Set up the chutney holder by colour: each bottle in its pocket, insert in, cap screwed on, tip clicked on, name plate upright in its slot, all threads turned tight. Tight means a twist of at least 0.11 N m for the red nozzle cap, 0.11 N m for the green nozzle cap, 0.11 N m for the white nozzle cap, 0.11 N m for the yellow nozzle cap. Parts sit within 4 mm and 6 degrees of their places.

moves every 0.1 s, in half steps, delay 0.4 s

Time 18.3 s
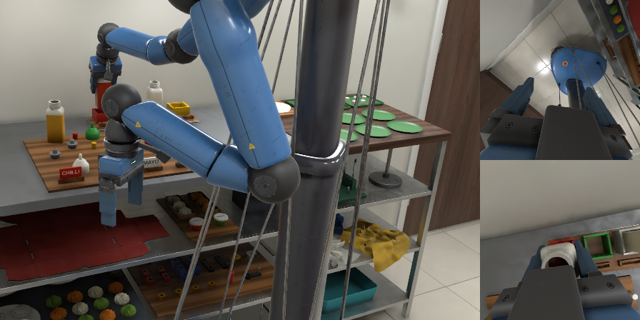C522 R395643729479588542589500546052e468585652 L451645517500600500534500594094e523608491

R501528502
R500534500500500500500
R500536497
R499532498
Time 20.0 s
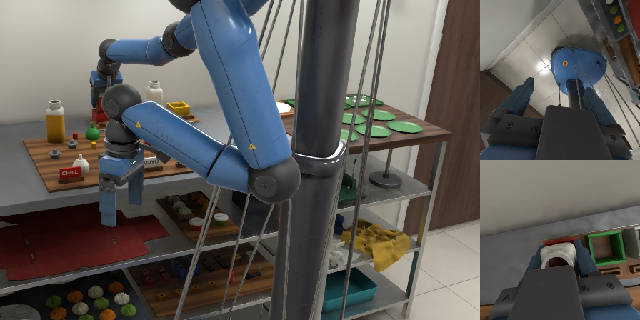C522 R395655729478588542589500546052e465581654 L451645516500600500534500594094e523608491

hold
R500486500
R502464499499498498500
R502440493499490498500
R503418485497478500500
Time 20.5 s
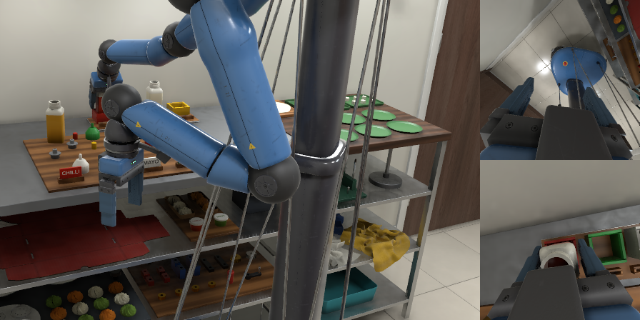C522 R395656729478588542589500546066e465581654 L451645517500600500534500594094e523608491

R501408470496468498500
R494408443497456497500
R482418416496448495503
R464432397495440494500
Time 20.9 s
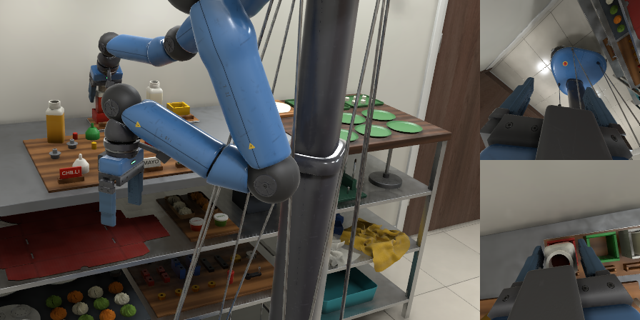C522 R395646728477589540586500551066e469586652 L451645517500600500534500594094e523608491

R448446390495436494500
R438462388496436493500
R434476389496438493500
R431494391496440493500
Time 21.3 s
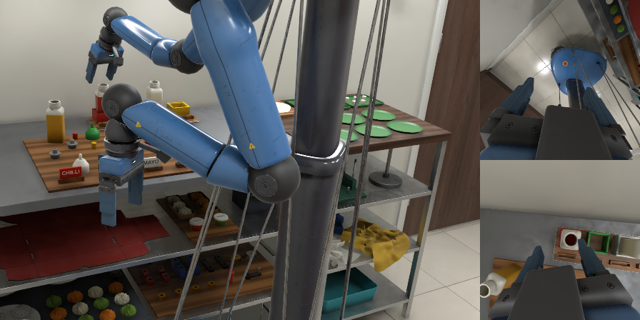C522 R393627714467590528564500577066e471591647 L451645517500600500534500594094e523608491

R434516399498446494500
R447546414499456496500
R463562437499466496500
R480558467500478497500
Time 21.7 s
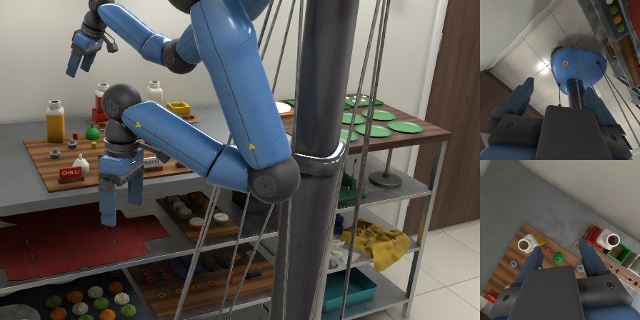C522 R379620689463593509521499598069e464588642 L451645517500600500534500594094e523608491

R494542489500490500500
R500520497498496501500
hold
hold
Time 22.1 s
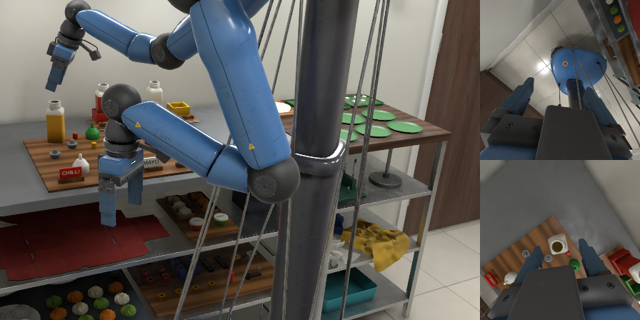C522 R369630673466594497490500599069e459586638 L451645516500600500534500594094e523608491

hold
R500518500500502500500
R500540500500504500500
R500558500
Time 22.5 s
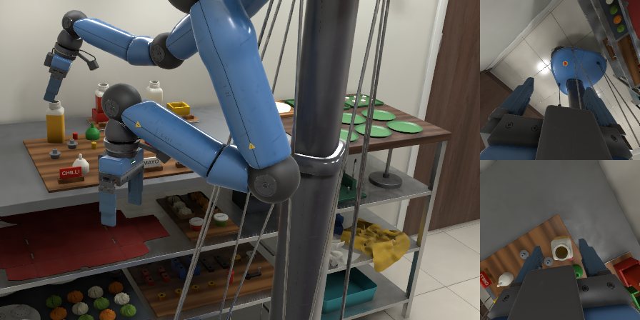C522 R369634672466594495487500599069e459586638 L451645517500600500534500594094e523608491

R500568500
R500566500
R500558500
R502540499
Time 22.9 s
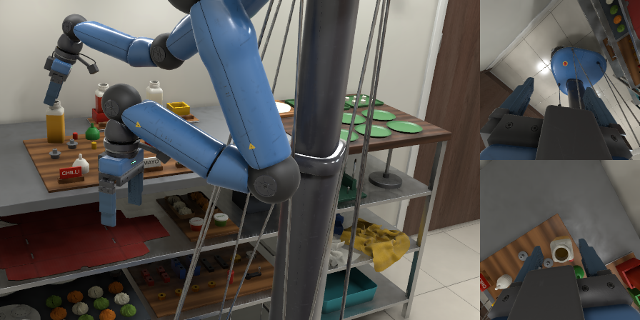C522 R369640672466594496488500599069e460586638 L451645516500600500534500594094e523608491

R500524500500500500480
R500510500
hold
hold
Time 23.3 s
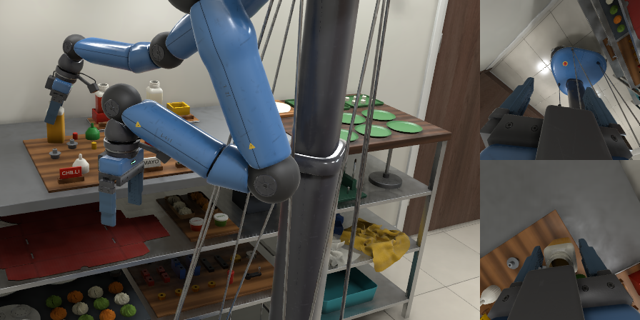C522 R369654672466594496488500599069e459585638 L451645517500600500534500594094e523608491

hold
hold
R500496500
R501480502500502500496
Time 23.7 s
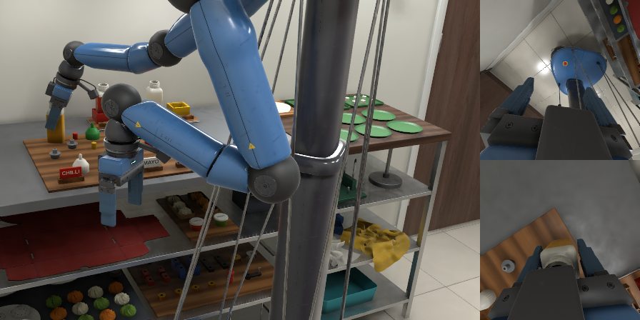C522 R369656672466594496488500599053e458584638 L451645517500600500534500594094e523608491

R504458507500504500500
R518434524500510500500
R536418543500516500500
R556422558500520500500
R572432565500524500500
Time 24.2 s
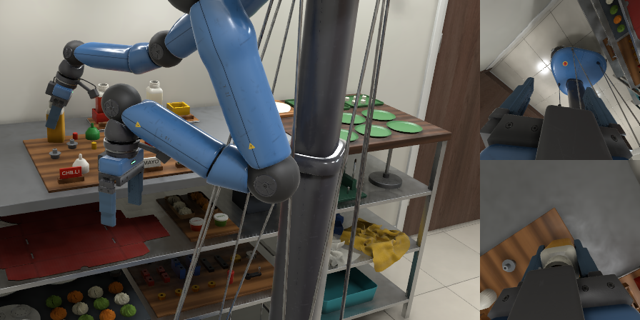C522 R369653672466594496489500599052e459586638 L450645517500600500534500594094e523608491

R584444568500528500500
R590452568500530500500
R593460566500530500500
R598464565500532500500
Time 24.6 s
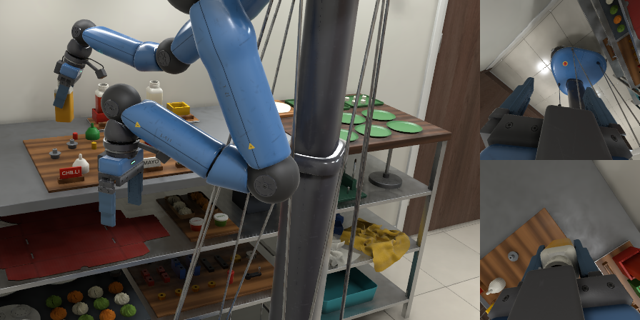C522 R378637682466594501502500600052e467591641 L451645517500600500534500594094e523608491

R600466565500534500500
R599470566500536500500
R600474568502536499500
R600478571500536497500
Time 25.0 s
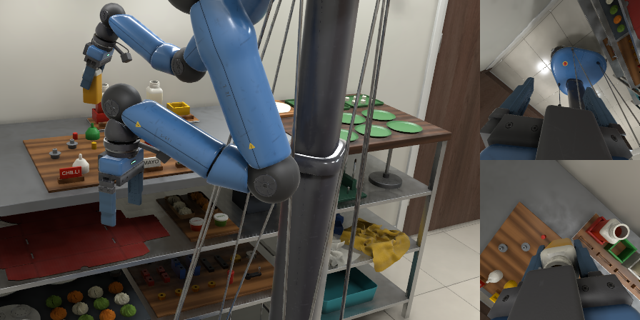C522 R398627697466594508525500597052e477597644 L451645517500600500534500594094e523608491

R597484573499536498500
R595488574500534500500
R592492580500534500500
R586498585500532500500
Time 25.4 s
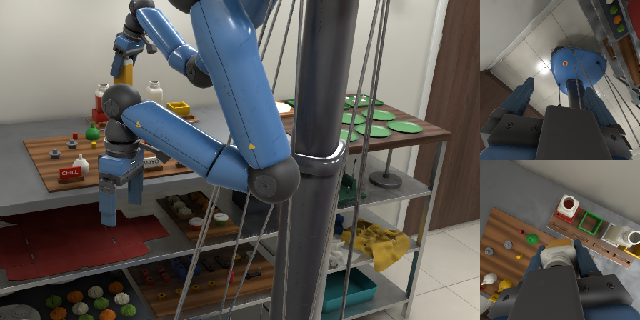C522 R419621712470594517549500587052e486600648 L451645517500600500534500594094e523608491

R578510591502530499500
R568522595502530499500
R552540594500528500500
R538556590500524500500
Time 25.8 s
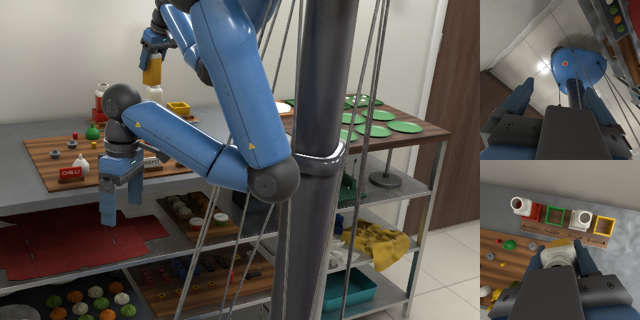C522 R440620729475594524570500571052e492598655 L451645517500600500534500594094e523608491

R522568570502518499500
R510574546502514499500
R501564523501510502500
R498542507501504502500
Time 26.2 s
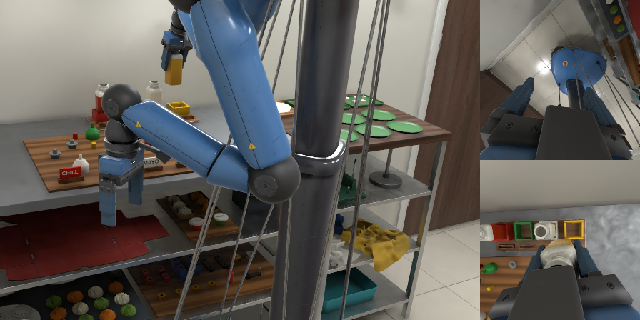C522 R453627750481594528584501554052e495592664 L451645517500600500534500594094e523608491

R499520498
hold
hold
hold
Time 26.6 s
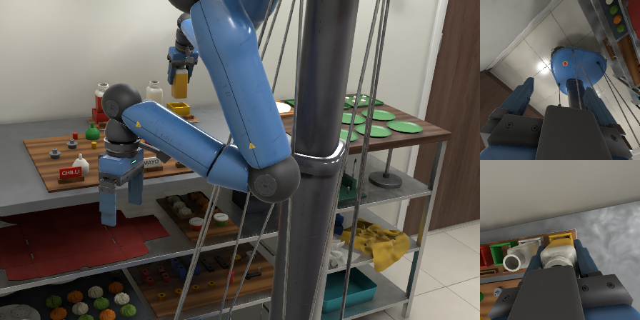C522 R455642759484594530589500546052e495589668 L451645517500600500534500594094e523608491

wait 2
R499508496
R499518496
R500528497
R502532499
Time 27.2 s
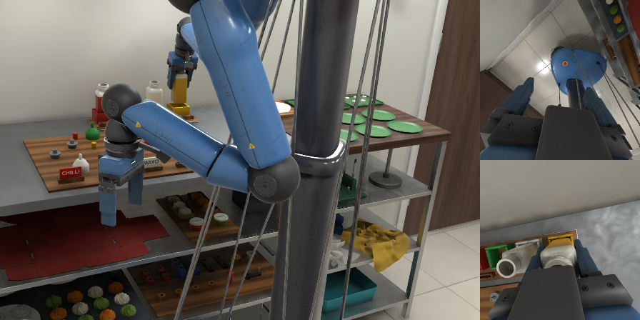C522 R455643759484594530589500546052e495589668 L451645517500600500534500594094e523608491

R502534499
R500532500
R500522500
R500514497
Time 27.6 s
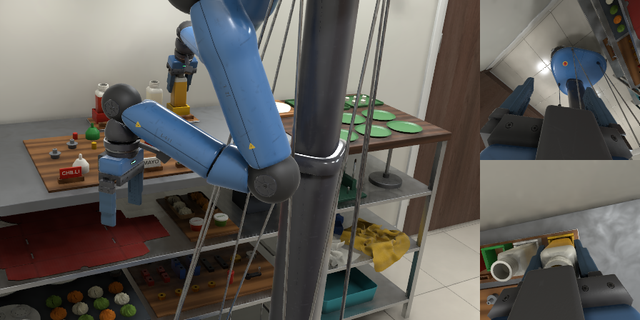C522 R455649759484594530589500546052e495589667 L451645517500600500534500594094e523608491

hold
hold
R500500500
R500500500
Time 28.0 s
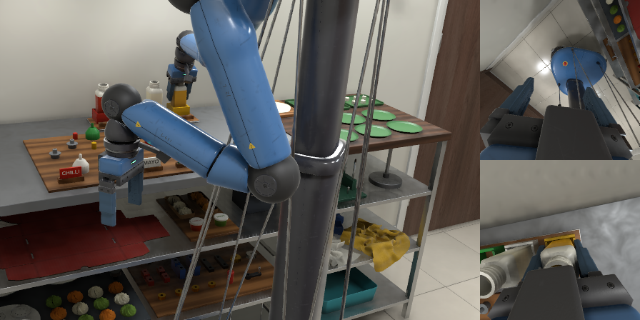C522 R455655759484594530589500546052e495588668 L451645517500600500534500594094e523608491

R500502500500502500514
hold
hold
hold
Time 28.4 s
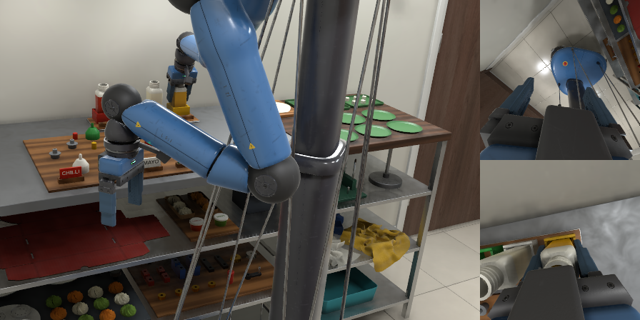C522 R455655759484594530589500546052e495588668 L451645517500600500534500594094e523608491

R500496500
R500478500
R500458497
R504430489503498500500
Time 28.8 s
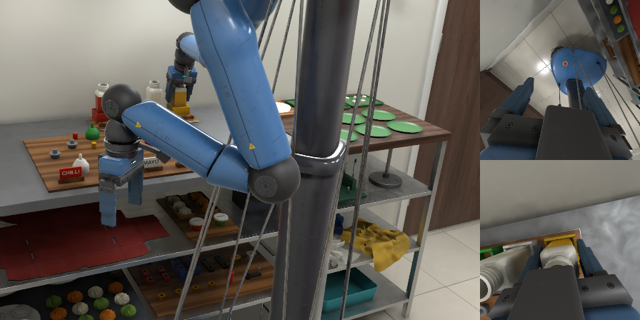C522 R455656759484594530589500545066e495588668 L451645517500600500534500594094e523608491

R508410475
R508410450504498502500
R503420425505496503503
R492440405504496502500
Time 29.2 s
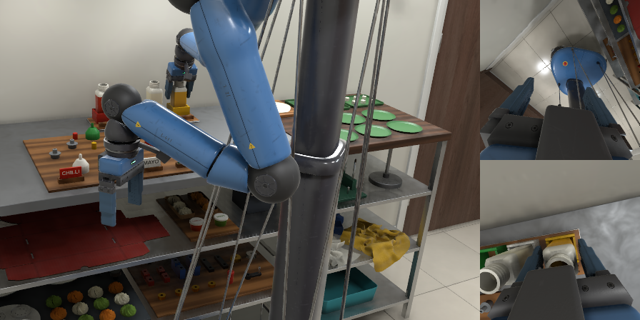C522 R455649758484594530589500545066e496591666 L451645517500600500534500594094e523608491

R480456397504496502500
R471472392504496502500
R465480389503496503500
R461486390501496502500
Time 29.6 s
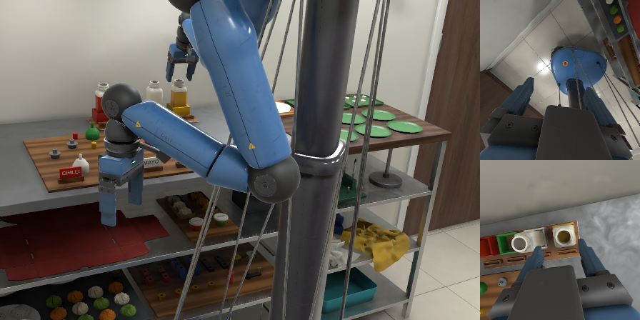C522 R456631746482592534588500548066e498601654 L451645517500600500534500594094e523608491

R458490389500496503500
R457494388498496501500
R455496389497494500500
R456496391
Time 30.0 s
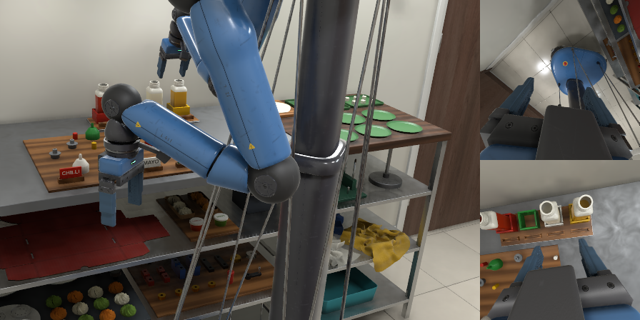C522 R450624722479591536587500550069e499609639 L451645517500600500534500594094e523608490

R457500388494496499500
R461502387493496498500
R464504387495496497500
R467510385493496495500
